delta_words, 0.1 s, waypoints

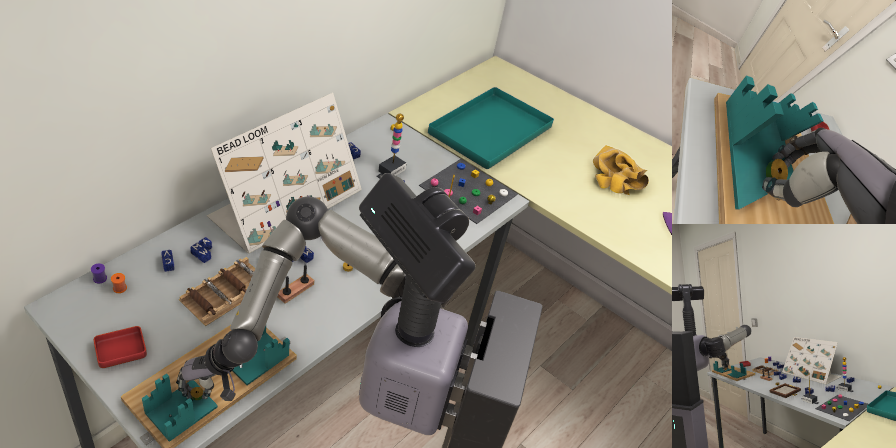R -209 1371 913, 1 100 -1, -98 1 18, 20, tips 13 24 104, 20 56 105, 5 57 105, -8 35 48. Base. Camera 2210, 4 68 73, 100 -7 0

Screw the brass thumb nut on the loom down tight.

R left 1 up 1 away 1 cw 46 tipleft 1 close 14t499511497i499495499m500492497r500500500 B499500499
